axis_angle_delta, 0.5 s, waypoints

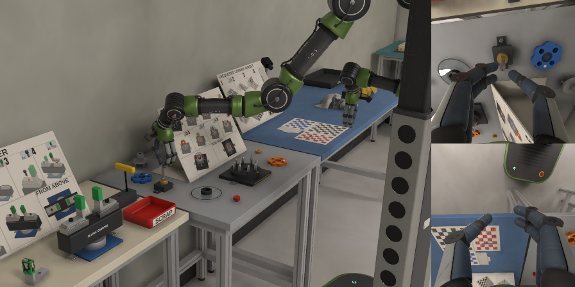R 293 -218 134, 0 0 -100, -27 96 0, 36, tips 0 -27 146, 12 26 146, -12 26 146. L 563 594 105, 0 0 -100, 100 0 0, 18, tips 0 18 146, 12 -17 147, -12 -17 147. Base. Camera -874 1771 856, 66 -66 -35, -71 -71 0

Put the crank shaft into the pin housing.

right position: 0.0 0.0 0.0; gripper: 3.7; thumb: 0.0 0.0 -0.1; index: 0.0 0.0 0.0; middle: 0.0 0.0 0.0
left position: 0.0 0.0 -2.1; rotation: 0.60 -0.50 -0.62 0.6; gripper: 1.8; thumb: 0.0 0.0 0.0; index: 0.0 0.0 0.0; middle: 0.0 0.0 0.0
